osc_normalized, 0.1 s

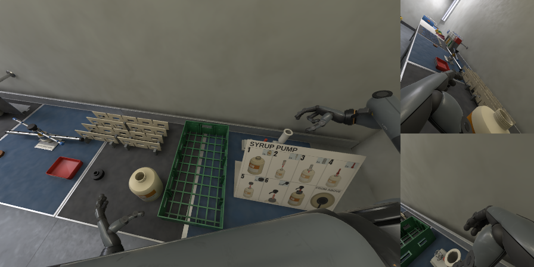R 480 -556 1054, 0 74 -67, 100 -1 -1, 62, tips 17 7 123, 27 86 125, 6 86 124, -13 40 67. L 298 243 969, 86 -47 -21, -48 -88 0, 96, tips 17 36 107, 32 -130 106, 6 -131 107, -21 -131 104. Base. Head -10 53. Camera 123 -14 1562, 59 -11 -80, -17 -98 0

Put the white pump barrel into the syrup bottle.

[0.001, 0.008, -0.074, 0.000, 0.000, 0.000, -0.31, 0.000, 0.000, 0.000, 0.000, 0.000, 0.000, 0.000, 0.000, 0.000, 0.000, 0.000, 0.000, -0.012, -0.015, -0.028, 0.000, 0.000, 0.000, -1.00, 0.000, 0.000, 0.000, 0.000, 0.000, 0.000, 0.000, 0.000, 0.000, 0.000, 0.000, 0.000, 0.000, 0.000, 0.000, 0.000, 0.000]
